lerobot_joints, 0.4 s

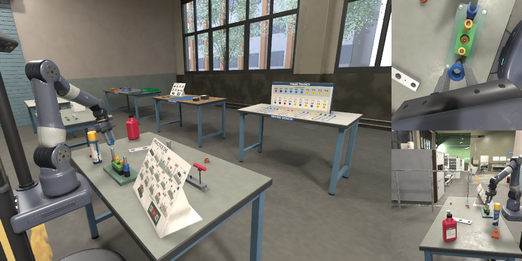R joints -33 12 107 -16 63 -79, 363 131 183, 12 -21 -97, -87 -50 0, 33. Torso joints 471. Base. Camera -31 -1090 580, 63 72 -29, 75 -67 -4
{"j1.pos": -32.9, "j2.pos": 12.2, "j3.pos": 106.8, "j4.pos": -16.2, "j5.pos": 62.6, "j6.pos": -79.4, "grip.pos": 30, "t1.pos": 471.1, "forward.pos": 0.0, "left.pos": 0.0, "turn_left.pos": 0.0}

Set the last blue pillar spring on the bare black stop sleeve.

{"j1.pos": -32.9, "j2.pos": 13.3, "j3.pos": 107.5, "j4.pos": -16.5, "j5.pos": 60.8, "j6.pos": -78.8, "grip.pos": 23, "t1.pos": 471.1, "forward.pos": 0.0, "left.pos": 0.0, "turn_left.pos": 0.0}
